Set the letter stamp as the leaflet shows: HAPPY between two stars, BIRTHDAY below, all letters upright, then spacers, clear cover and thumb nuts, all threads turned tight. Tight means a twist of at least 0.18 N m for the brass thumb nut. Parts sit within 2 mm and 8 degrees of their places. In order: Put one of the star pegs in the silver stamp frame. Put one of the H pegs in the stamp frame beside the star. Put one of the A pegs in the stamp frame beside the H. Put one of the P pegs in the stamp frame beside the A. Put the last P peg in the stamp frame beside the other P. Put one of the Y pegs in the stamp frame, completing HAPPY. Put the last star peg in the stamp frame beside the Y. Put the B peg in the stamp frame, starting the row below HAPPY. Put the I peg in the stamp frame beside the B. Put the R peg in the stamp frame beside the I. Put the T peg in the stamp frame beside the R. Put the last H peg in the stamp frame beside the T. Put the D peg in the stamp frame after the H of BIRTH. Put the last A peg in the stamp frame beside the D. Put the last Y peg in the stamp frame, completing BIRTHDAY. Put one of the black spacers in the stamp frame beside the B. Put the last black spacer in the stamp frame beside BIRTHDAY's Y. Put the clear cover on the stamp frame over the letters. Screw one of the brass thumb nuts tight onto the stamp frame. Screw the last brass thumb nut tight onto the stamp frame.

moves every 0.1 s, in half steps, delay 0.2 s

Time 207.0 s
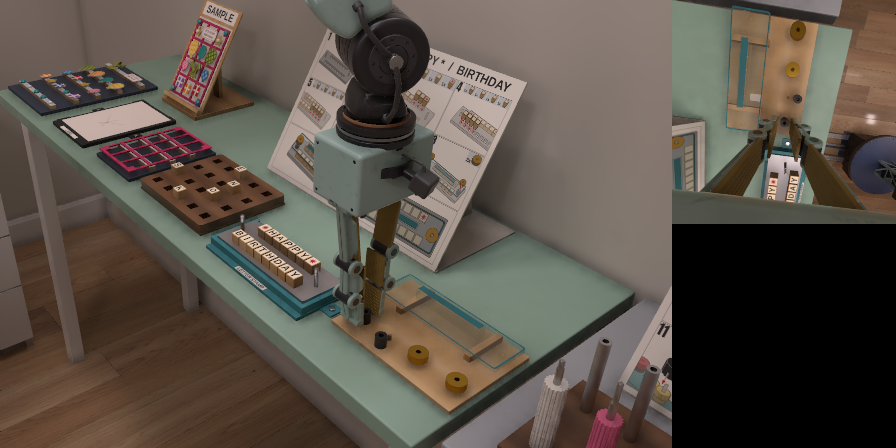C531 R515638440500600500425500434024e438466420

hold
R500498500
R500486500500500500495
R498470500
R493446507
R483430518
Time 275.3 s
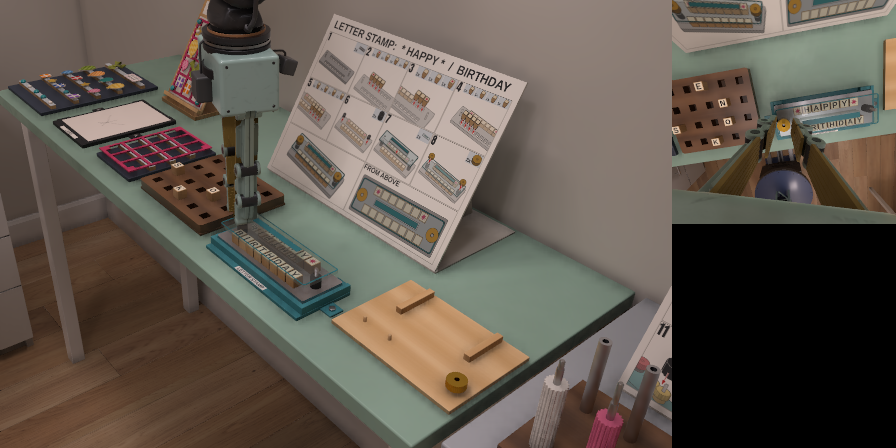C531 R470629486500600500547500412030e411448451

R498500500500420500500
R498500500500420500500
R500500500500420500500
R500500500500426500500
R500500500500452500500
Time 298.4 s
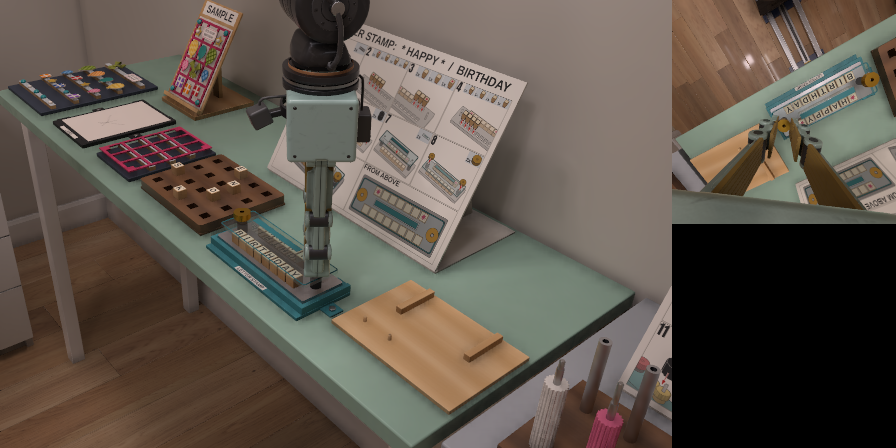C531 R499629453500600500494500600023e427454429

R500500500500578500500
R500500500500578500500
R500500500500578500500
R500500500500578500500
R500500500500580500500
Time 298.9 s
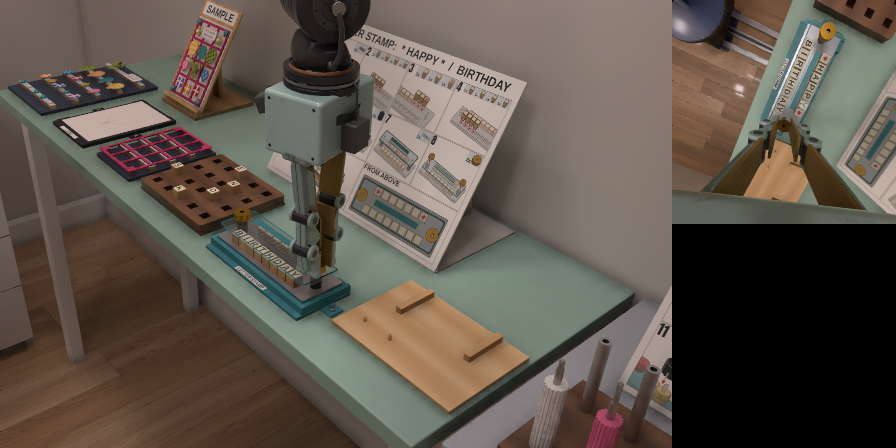C531 R499629453500600500561500579022e427454429

R500500500500580500500
R500500500500578500500
R500500500500578500500
R500500500500578500500
R500500500500578500500
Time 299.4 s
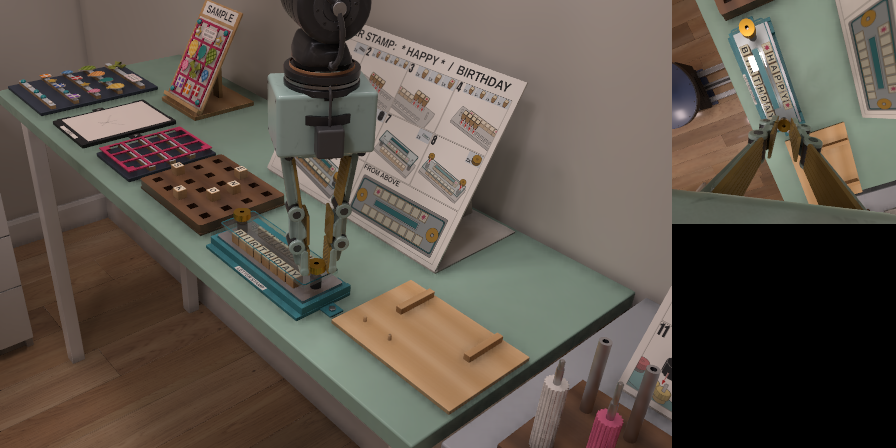C531 R499629453500600500597500522022e427454429

R500500500500580500500
R500500500500578500500
R500500500500578500500
R500500500500578500500
R500500500500578500500
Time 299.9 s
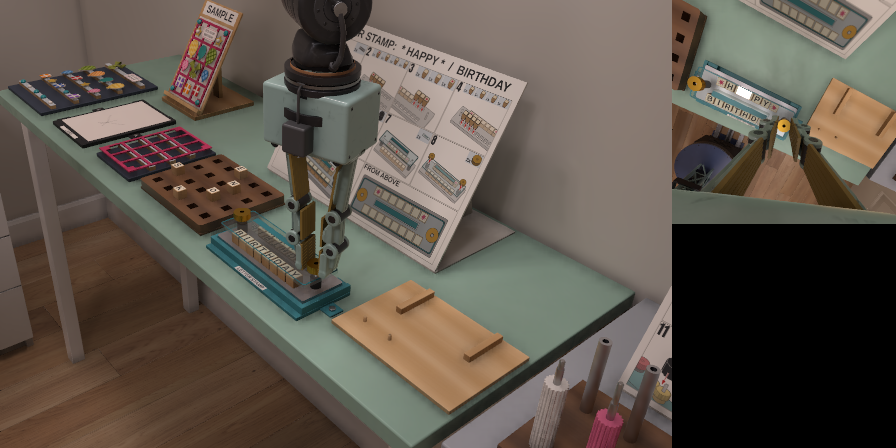C531 R499629453500600500582500442022e427454429

R500500500500578500500
R500500500500580500500
R500500500500578500500
R500500500500578500500
R500500500500578500500
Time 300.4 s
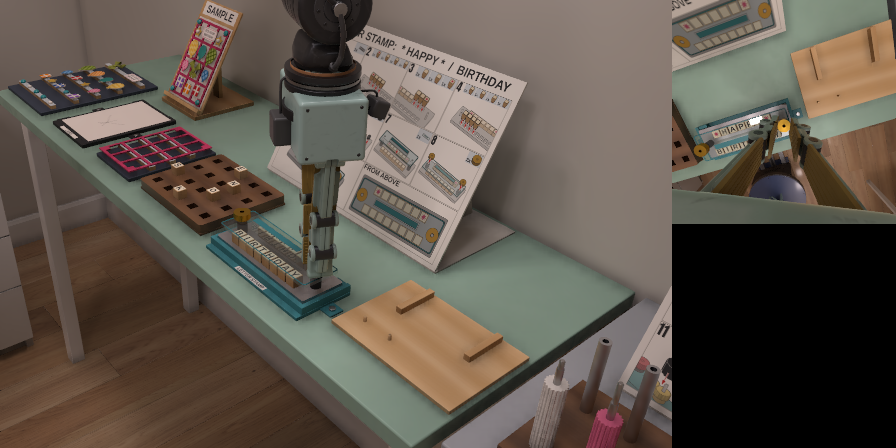C531 R499629453500600500518500402022e427454428

R500500500500578500500
R500500500500580500500
R500500500500578500500
R500500500500578500500
R500500500500578500500
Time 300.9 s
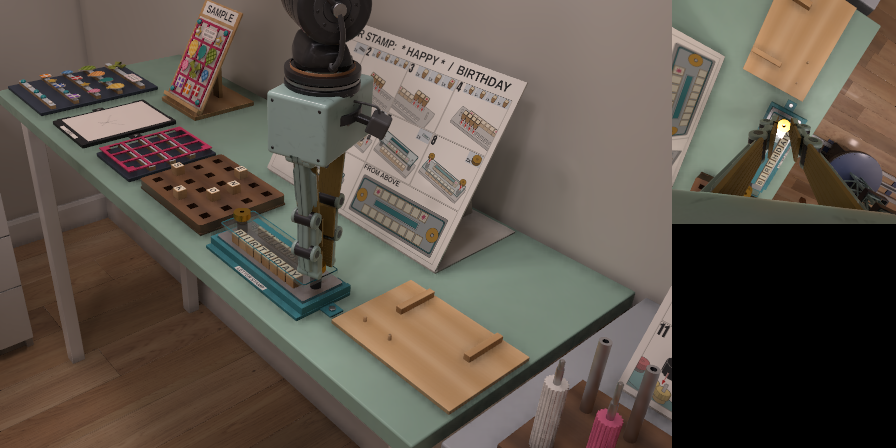C531 R499629453500600500445500416022e427454428

R500502500500578500500
R500502500500580500500
R500502500500580500500
R500502500500578500500
R500502500500578500500
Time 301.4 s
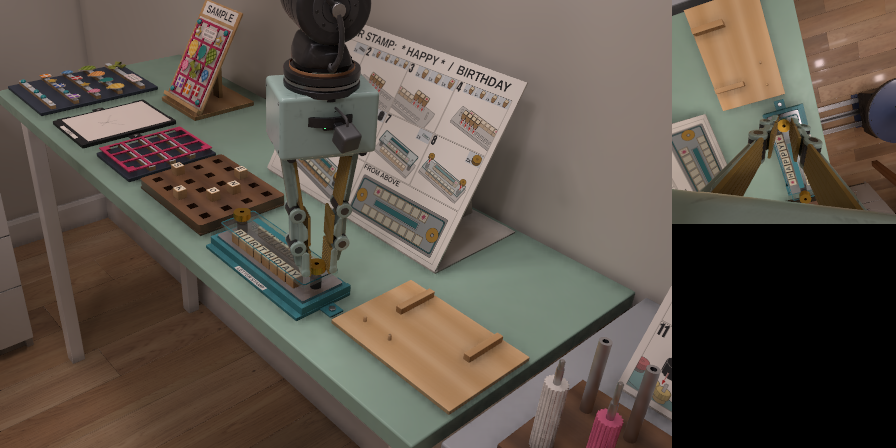C531 R499629452500600500402500478022e427454428

R500502500500578500500
R500502500500578500500
R500502500500578500500
R500502500500578500500
R500502500500562500500
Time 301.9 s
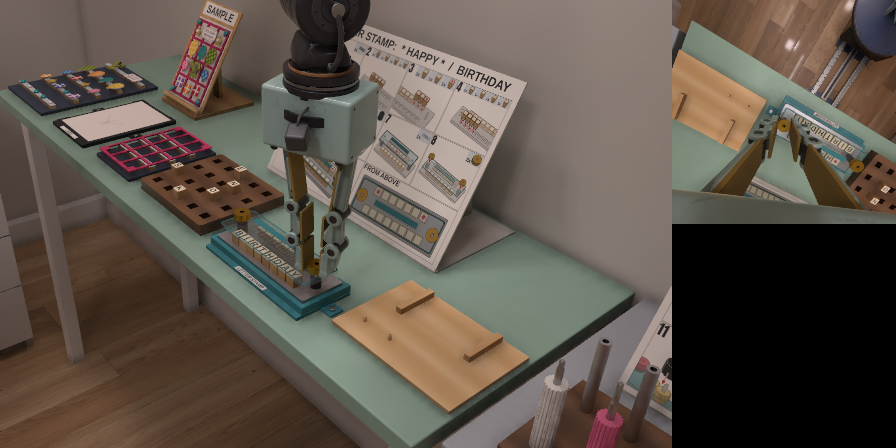C531 R499629453500600500414500552022e427454428

R500502500500532500500
hold
hold
R500502500500498500510
R500502500500498500508
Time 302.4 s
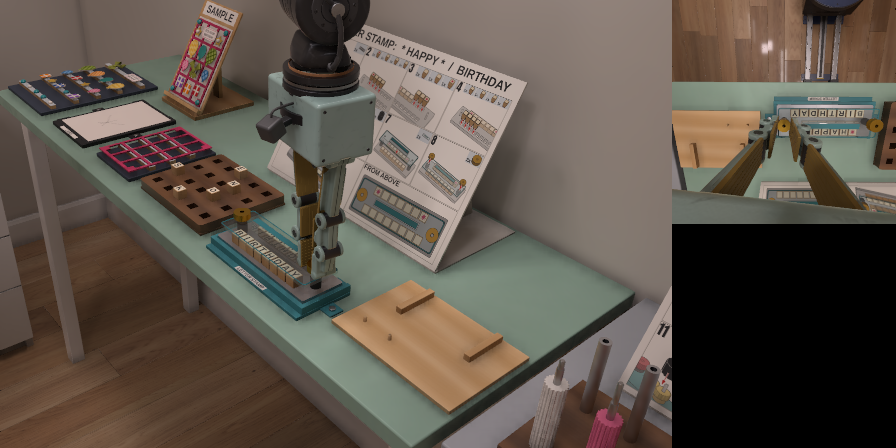C531 R499629453500600500445500584022e427454428

hold
hold
R500498500500496500500
R500498500500470500500
R500500500500438500500
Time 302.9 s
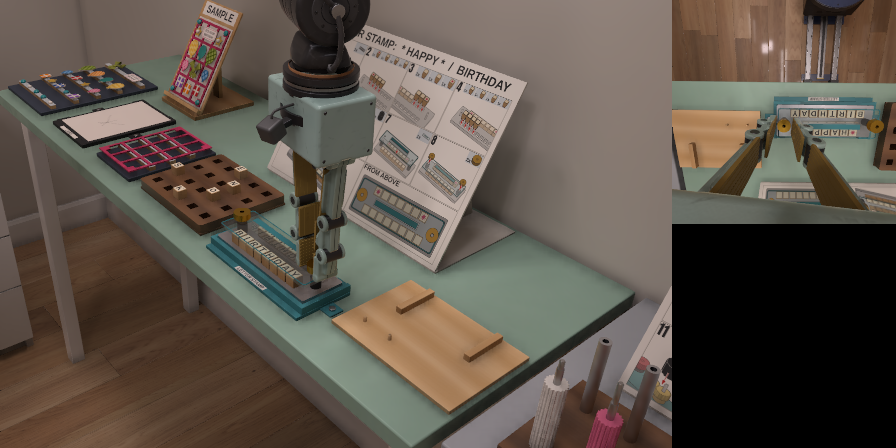C531 R499629453500600500444500583031e427454428

R500500500500422500500
R500500500500420500500
R500500500500422500500
R500500500500422500500
R500500500500422500500
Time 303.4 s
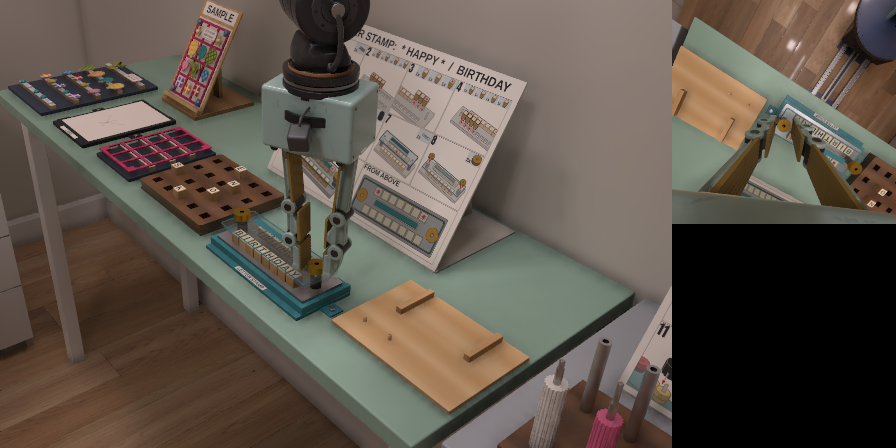C531 R499629453500600500406500535031e427454428

R500500500500422500500
R500500500500422500500
R500500500500422500500
R500500500500422500500
R500500500500422500500
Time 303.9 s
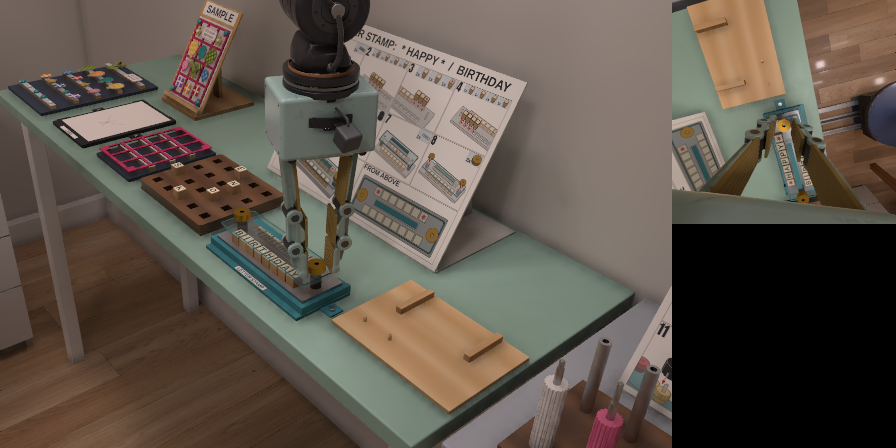C531 R499629453500600500405500468031e427454428

R500500500500422500500
R500500500500420500500
R500500500500420500500
R500500500500422500500
R500500500500422500500
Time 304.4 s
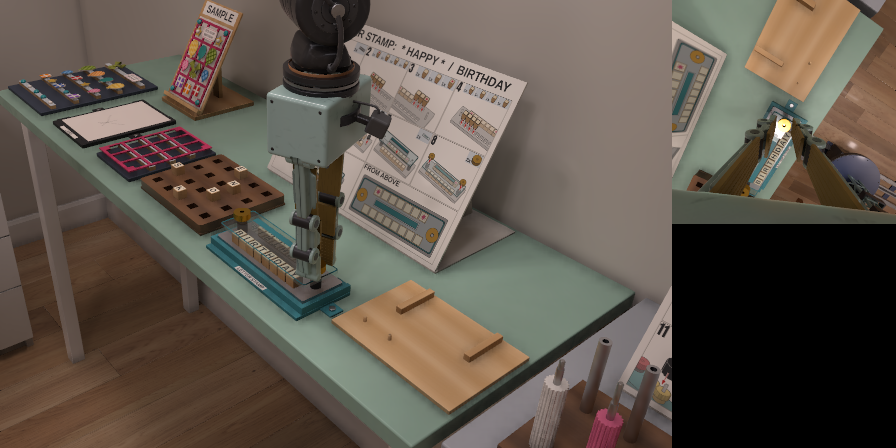C531 R499629453500600500462500408031e427454428

R500500500500422500500
R500500500500422500500
R500500500500422500500
R500500500500422498500
R502500500500422498500
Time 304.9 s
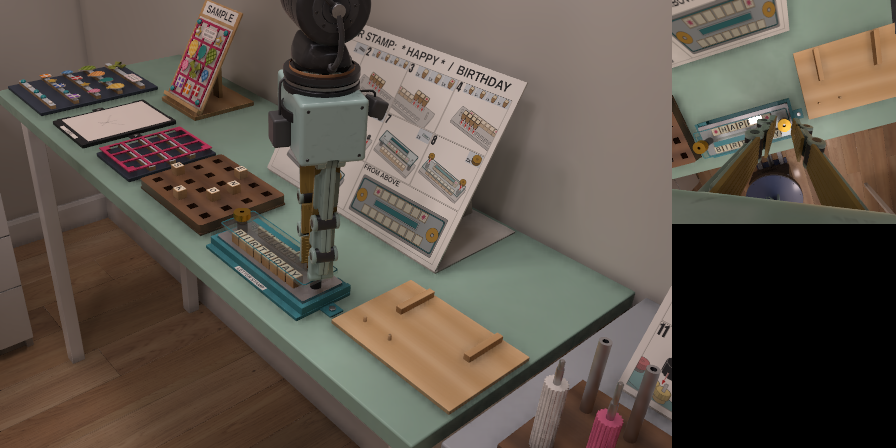C531 R499629453500600500537500407031e427454428

R500500500500422500500
R500500500498422500500
R500500500500422500500
R500500500500422500500
R500500498500422500500
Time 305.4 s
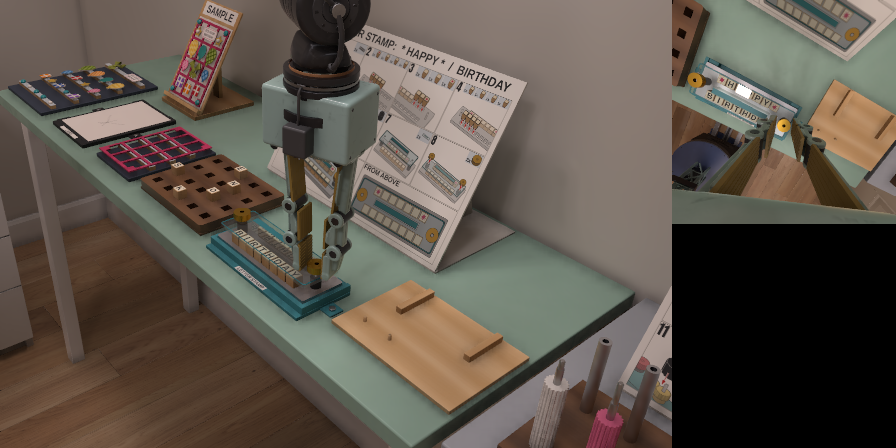C531 R499629453500600500591500458031e427454428

R498500500500422500500
R500500500500422500500
R500500500500422500500
R500500500500422500500
R500500500500422500500
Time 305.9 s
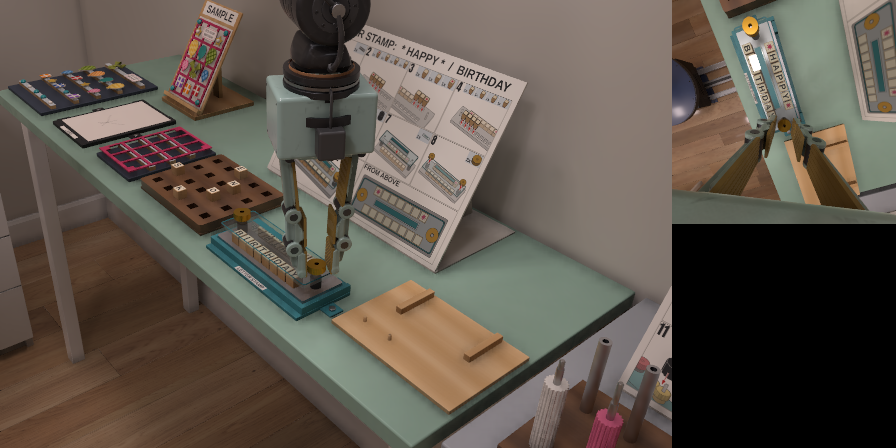C531 R499629453500600500594500533031e427454428

R500500500500422500500
R500500500500422500500
R500500500500422500500
R500500500500422500500
R500500500500422500500
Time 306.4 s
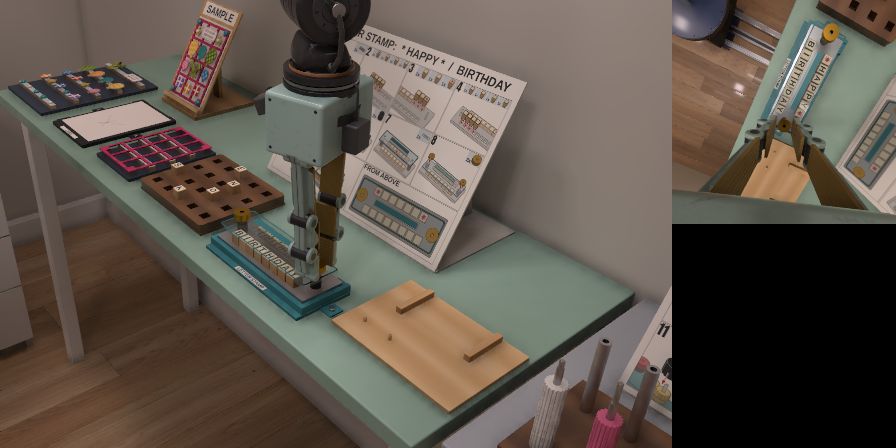C531 R499629453500600500545500589031e427454428

R500500500500432500500
R500500500500462500500
hold
hold
R500500500500502500486
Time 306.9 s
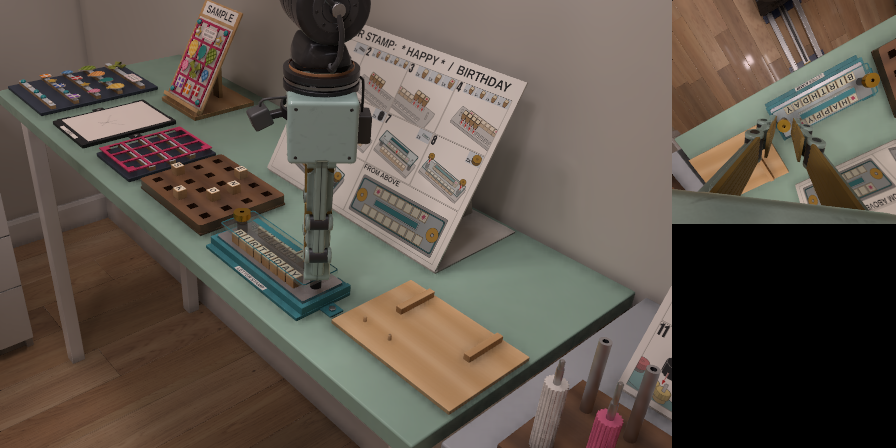C531 R499629453500600500491500600031e427454428

hold
hold
hold
hold
R500500500500524500500
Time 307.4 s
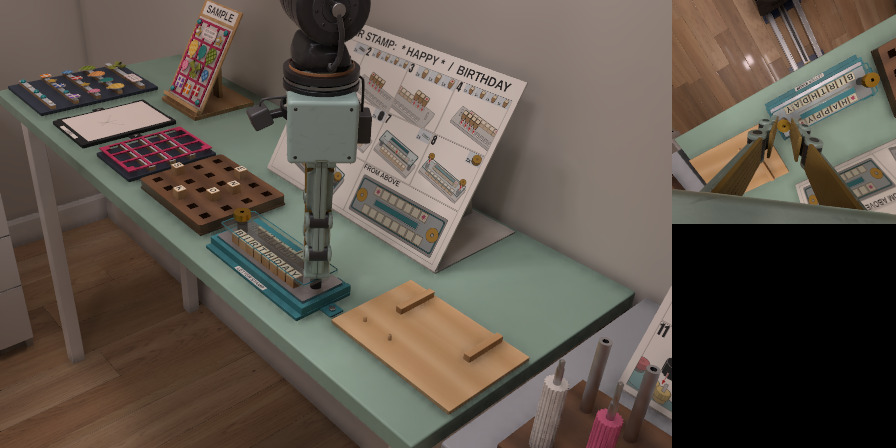C531 R499629453500600500492500600024e427454428

R500500500500558500500
R500500500500576500490
R500500500500578500500
R500500500500578500500
R500500500500578500500
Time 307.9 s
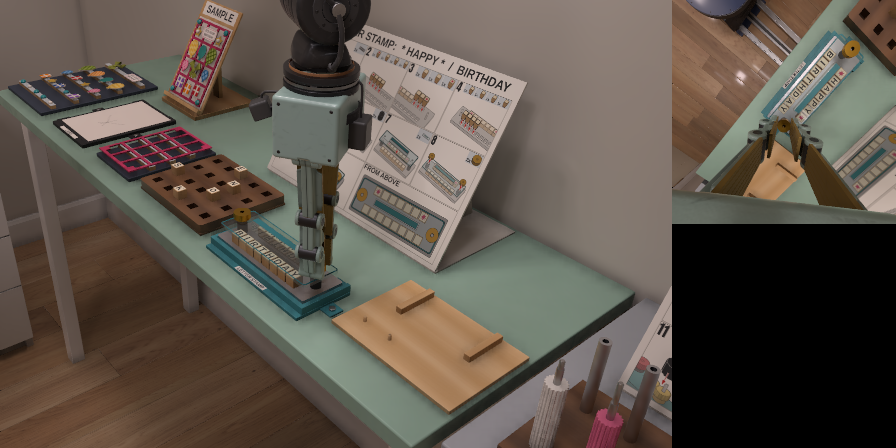C531 R499629453500600500536500593024e427454429

R500500500500578500500
R500500500500578500500
R500500500500578500500
R500500500500578500500
R500500500500578500500
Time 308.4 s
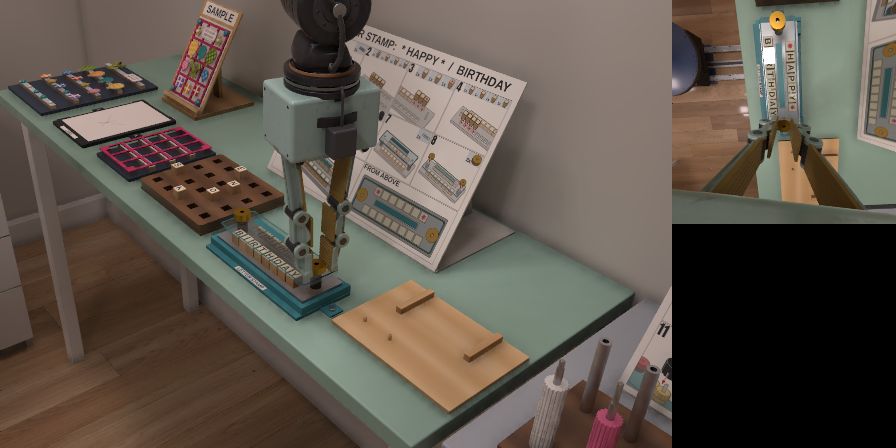C531 R499629453500600500590500543024e427454429

R500500500500578500500
R500500500500580500500
R500500498500580500500
R500500498500578500500
R500500500500578500500
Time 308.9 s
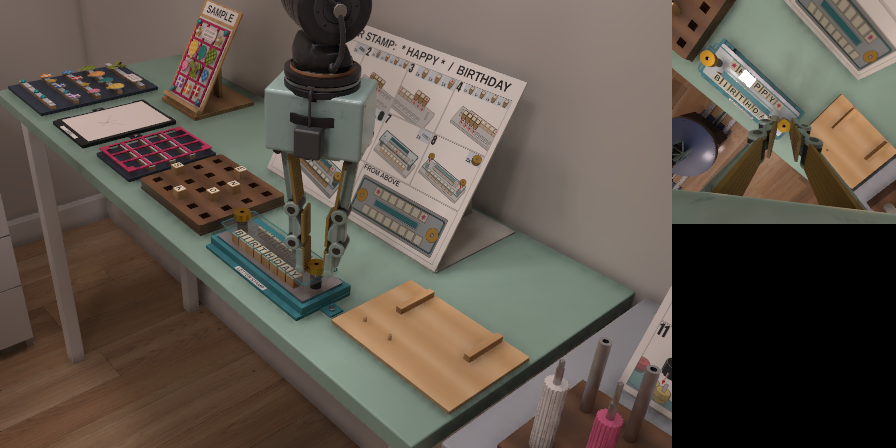C531 R499629453500600500595500467024e427454428

R500500500500578500500
R500500500500578500500
R500500500500578500500
R498500500500578500500
R498500500500578500500
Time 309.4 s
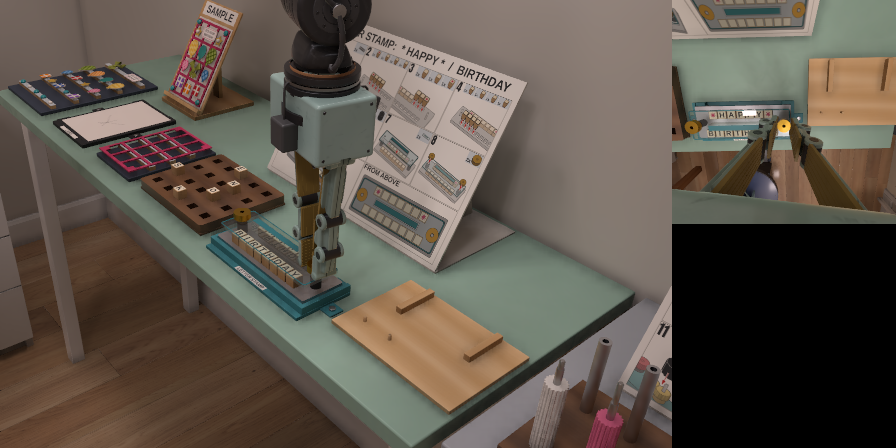C531 R499629453500600500546500411024e427454428

R498500500500578500500
R500500500500578500500
R500500500500580500500
R500500500500578502500
R498500500500578502500
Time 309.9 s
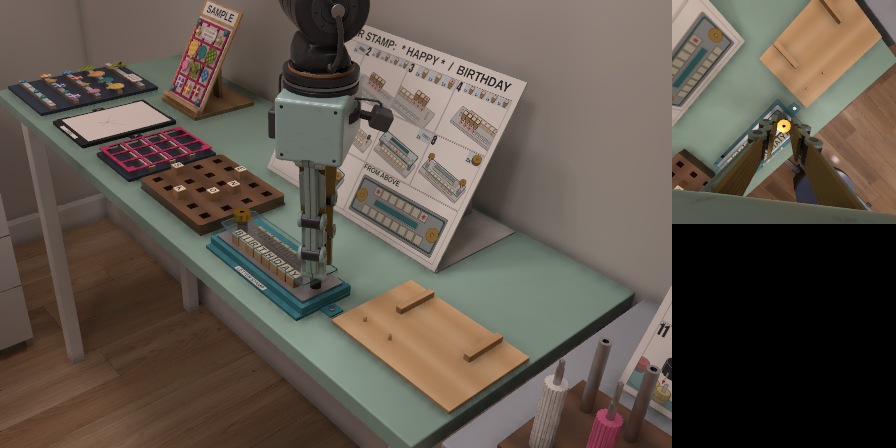C531 R499629453501600500479500402024e427454428

R500500500500578500500
R500500500500578498500
R500500500500578500500
R500500500500578502500
R500500500502580500500
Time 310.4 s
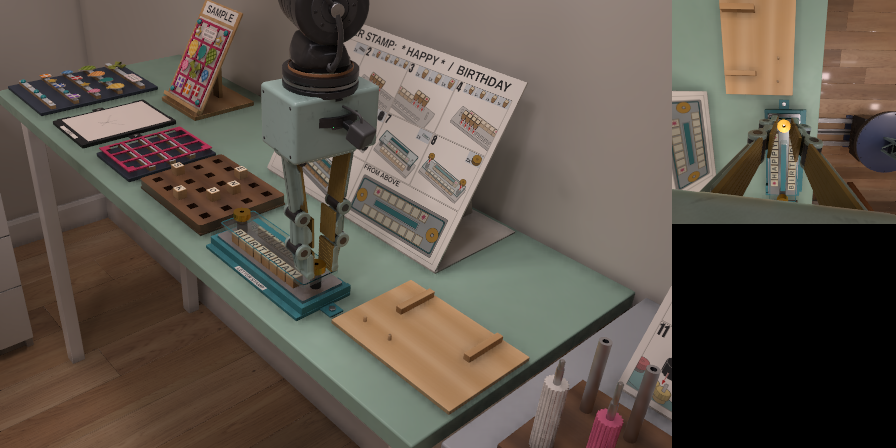C531 R499629453501600500413500451024e427454429

R500500500500580500500
R500500500500578500500
R500500500500578500500
R500500500502578500500
R500500500500578500500
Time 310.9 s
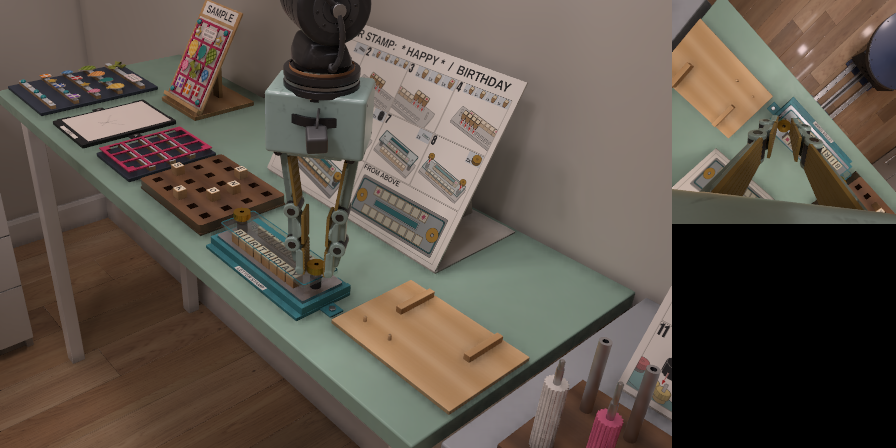C531 R499629452500600500403500525024e427454429

R500500500500578500500
R500500500500572500500
R500500500500544500500
R500500500500514500500
hold
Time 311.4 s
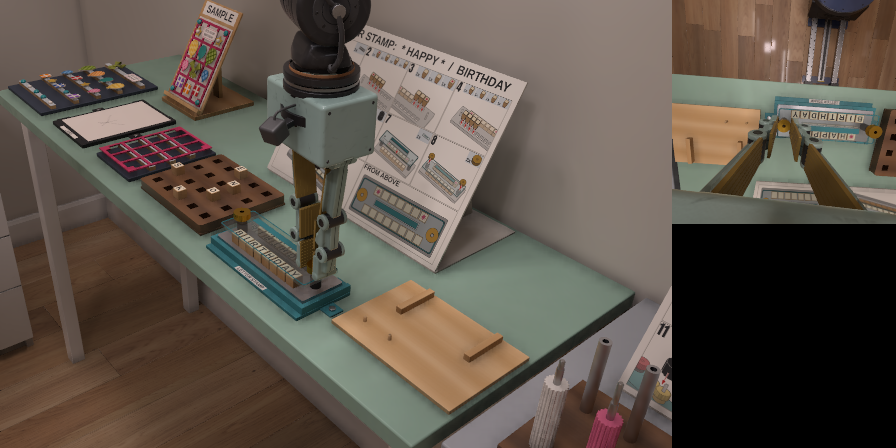C531 R499629453500600500443500582024e427454428

hold
R500500500500500500510
R500500500500500500506
hold
hold
R500500500500482500500
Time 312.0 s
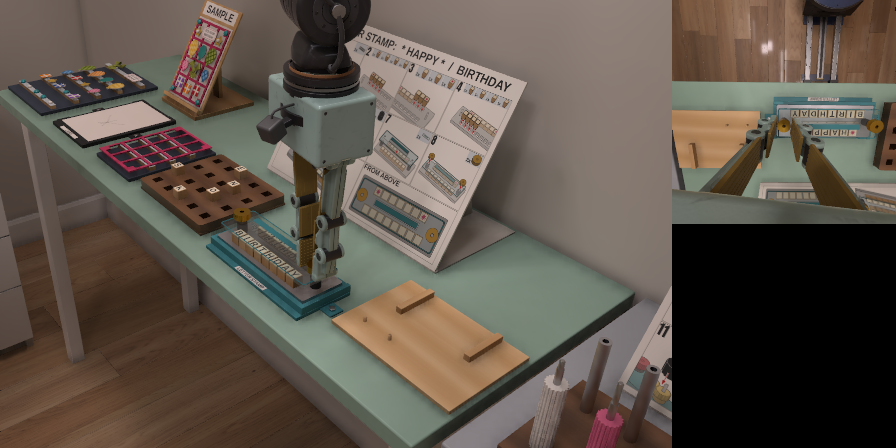C531 R499629453500600500445500583030e427454428

R500500500500450500500
R500500500500428500500
R500500500500420500500
R500500500500420500500
R500500500500422500500
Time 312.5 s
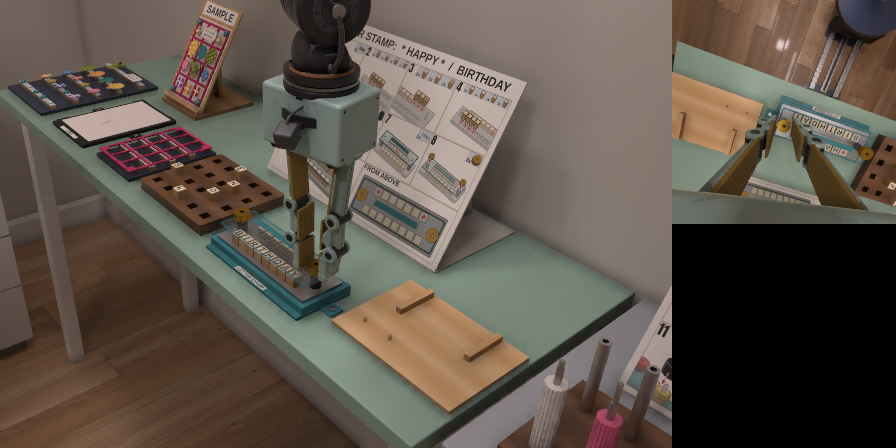C531 R499629452500600500416500554030e427454428

R500500500500422500500
R500500500500422500500
R500500500500422500500
R500500500500422500500
R500500500500422500500
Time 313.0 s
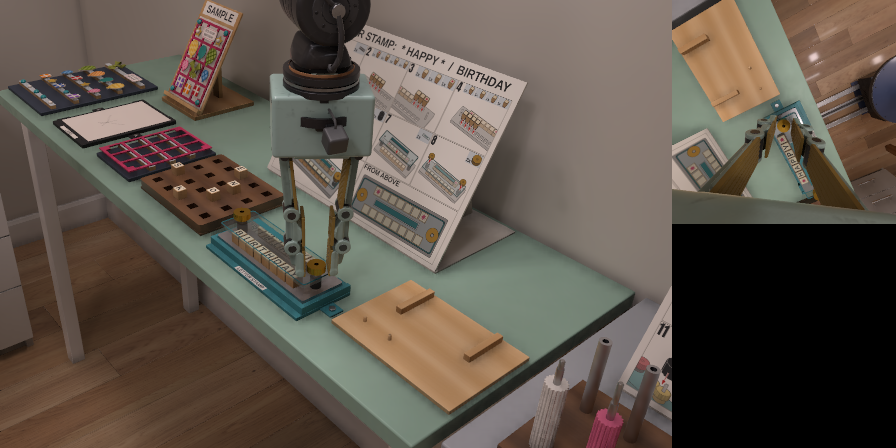C531 R499629453500600500401500488030e427454428

R500500500500422500500
R500500500500422500500
R500500500500422500500
R500500500500422500500
R500500500500422500500
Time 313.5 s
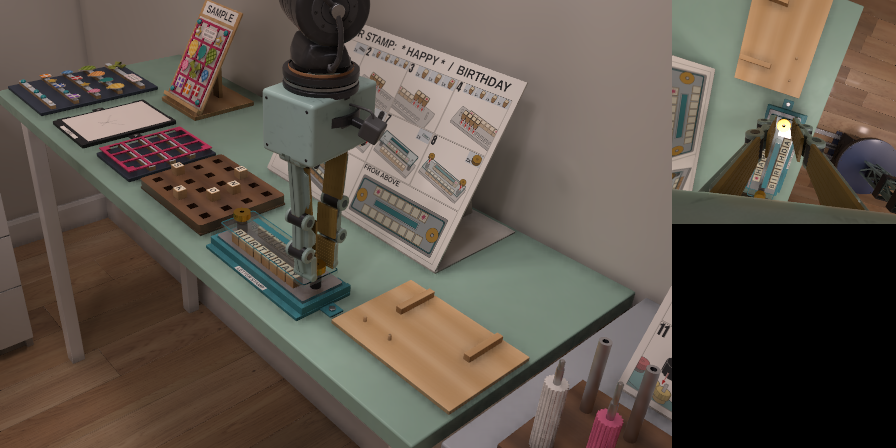C531 R499629453500600500443500418030e427454428

R500500500500420500500
R500500500500422500500
R500500500500422500500
R500500500500422500500
R500500500500422500500
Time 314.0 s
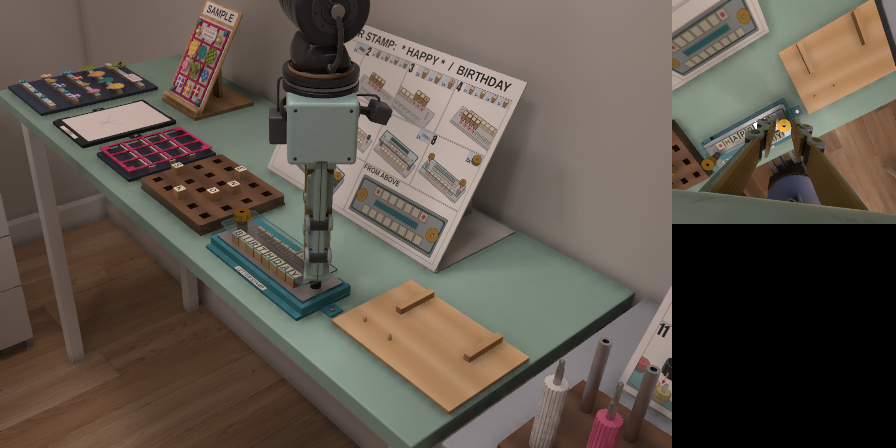C531 R499629453500600500515500401030e427454428

R500500500500422500500
R500500500500422500500
R500500500500422500500
R500500500500422500500
R500500500500422500500
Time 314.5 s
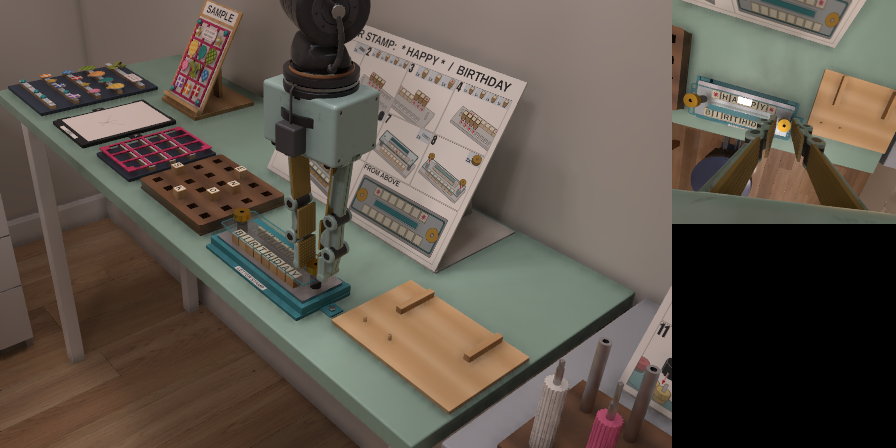C531 R499629453500600500580500440030e427454428

R500500500500422500500
R500500500500422500500
R502500500500422498500
R502500500500422498500
R500500500500420500500
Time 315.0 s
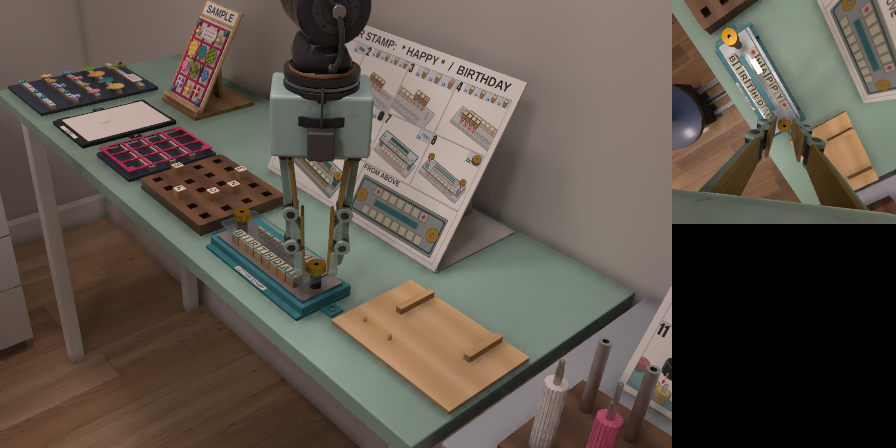C531 R499629453500600500599500511030e427454428

R498500500500420500500
R498500500500422500500
R500500500500422500500
R500500500500422500500
R500500500500422500500
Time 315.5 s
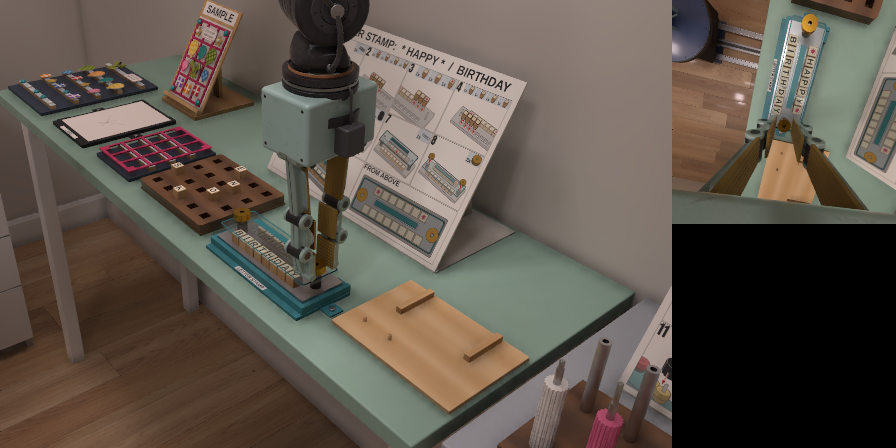C531 R499629453500600500563500578030e427454428

R500500500500422500500
R500500500500424500500
R500500500500450500500
R500500500500482500500
hold
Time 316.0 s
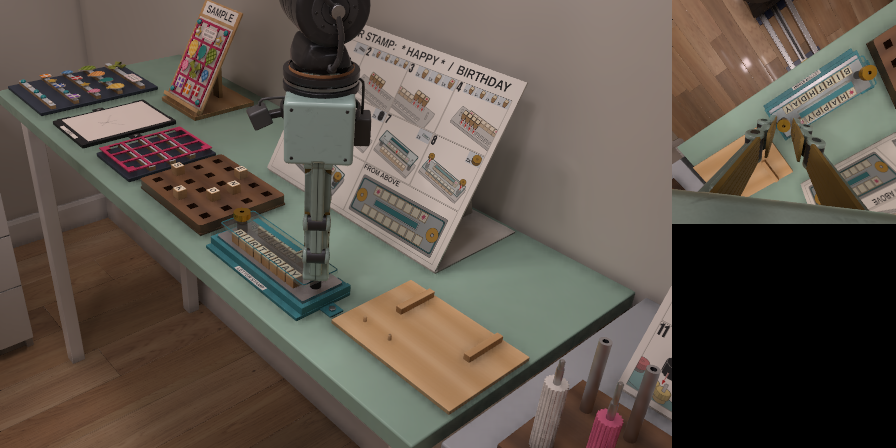C531 R499629453500600500495500600030e427454428

hold
R500500500500502500487
hold
R500500500500500500500
hold
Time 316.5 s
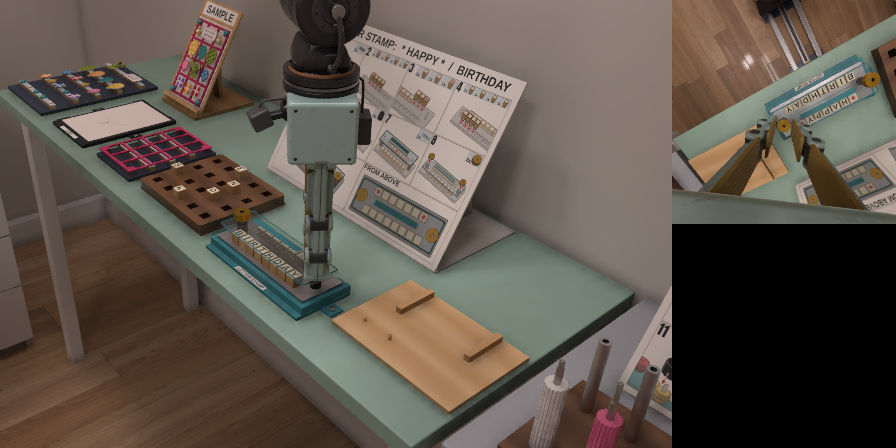C531 R499629453500600500492500600030e427454428

hold
hold
R500500500500502500500
R500500500500528500490
R500500500500560500500
R500498500500576500500
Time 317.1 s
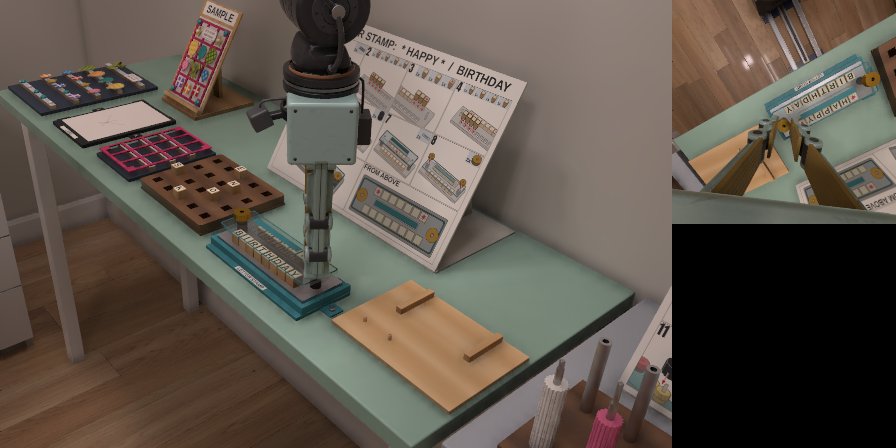C531 R499629453500600500496500600024e427454428

R500498500500578500500
R500498500500578500500
R500498500500578500500
R500498500500578500500
R500498500500578500500
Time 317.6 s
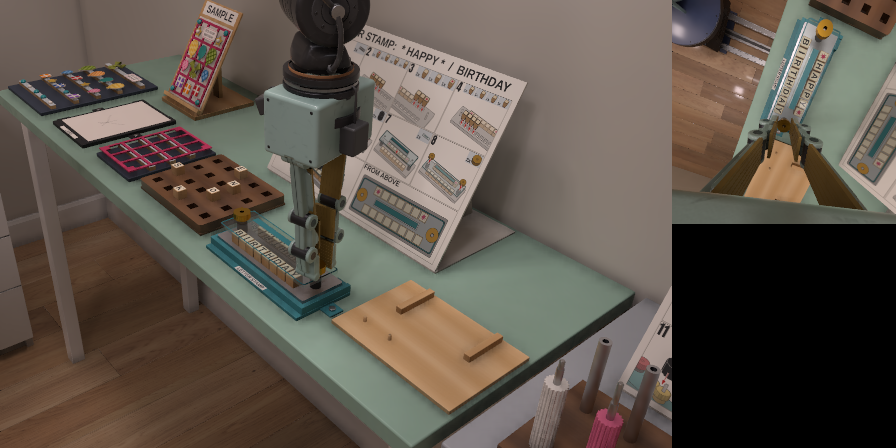C531 R499629453500600500564500577024e427454428

R500498500500578500500
R500500500500578500500
R500500500500578500500
R500500500500578500500
R500500500500578500500
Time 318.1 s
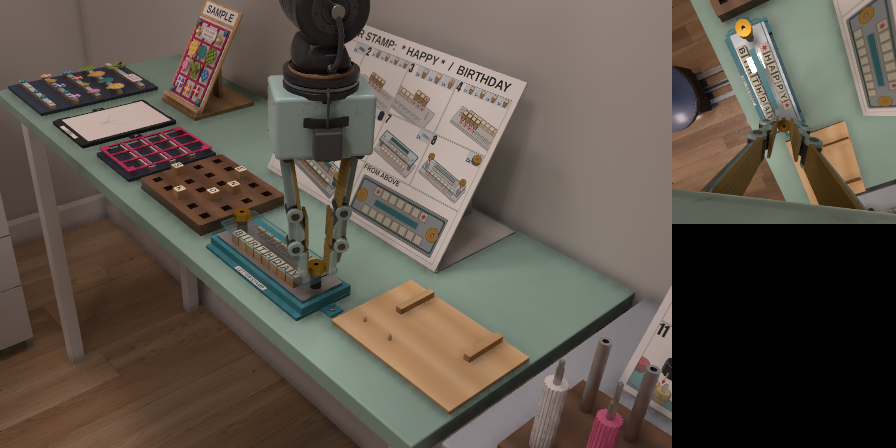C531 R499629453500600500599500512024e427454429

R500500500500580500500
R500500500500580500500
R500500500500578500500
R500500500500578500500
R500500500500578500500
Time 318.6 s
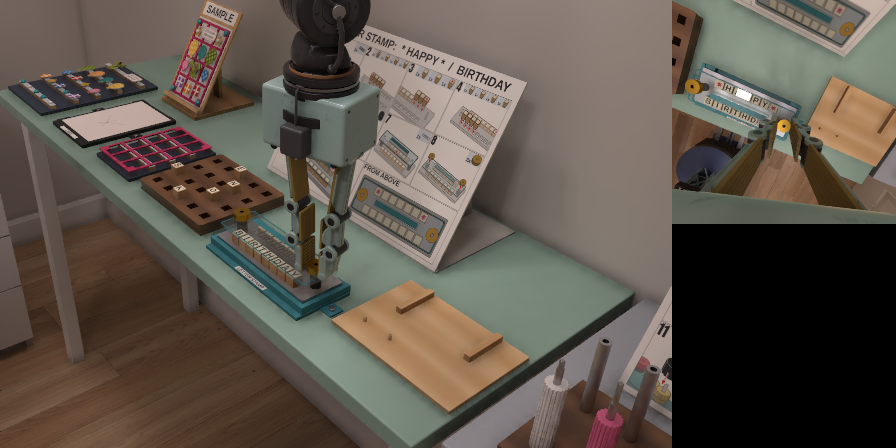C531 R499629453500600500580500439024e427454429

R500500498500578500500
R500500500500578500500
R500500500500578500500
R500500500500578500500
R500500500500578500500
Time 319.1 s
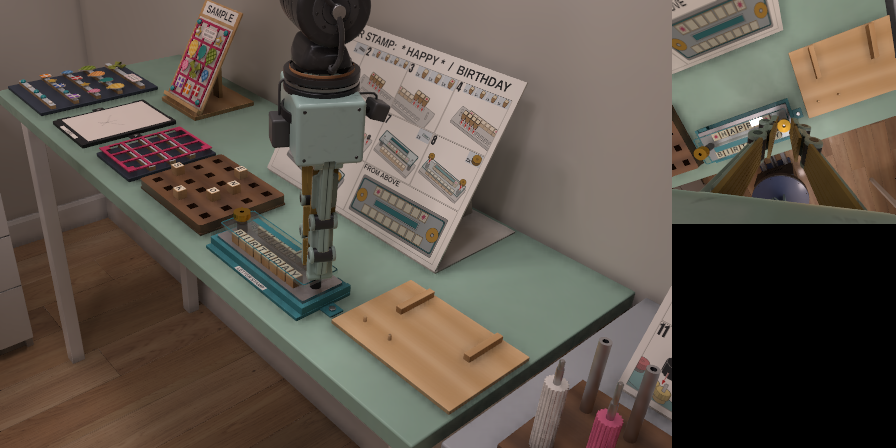C531 R499629453500600500516500401024e427454429

R500500500500580500500
R500500500500578500500
R500500500500578500500
R500500500500578500500
R500500500500578500500
